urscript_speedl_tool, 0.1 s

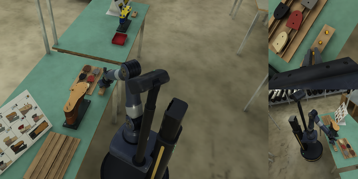R -135 1282 1257, -25 89 38, 83 -1 56, 11. Base. Camera 1318, 6 72 69, 100 -8 0

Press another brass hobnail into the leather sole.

speedl(in_tool([0.028, -0.001, -0.050, 0.00, 0.00, 0.00]), a=5)
rq_move(255)
set_base([0.000, 0.000, 0.00])
